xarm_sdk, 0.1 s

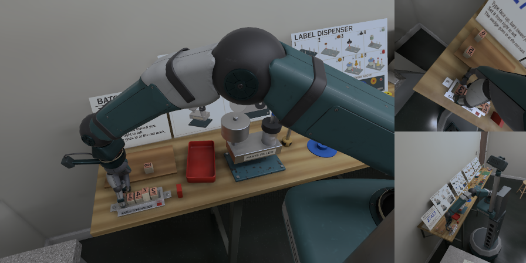R 176 601 33, -60 -13 -79, 78 11 -61, 0, tips 16 42 123, 23 73 100, 5 40 64. Camera -148 335 576, 75 10 -66, 6 -100 -7
arm.set_servo_cartesian([175.5, 601.4, 33.3, -142.2, 1.9, 99.6])
arm.set_gripper_position(0)
arm.move_thumb(15.6, 42.5, 123.1)
arm.move_index(23.3, 73.5, 99.6)
arm.move_middle(5.4, 40.0, 63.5)

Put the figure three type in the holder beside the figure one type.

arm.set_servo_cartesian([175.1, 600.6, 29.0, -142.3, 1.9, 99.5])
arm.move_thumb(17.4, 53.2, 119.2)
arm.move_index(23.0, 69.9, 99.3)
arm.move_middle(5.3, 39.9, 63.5)
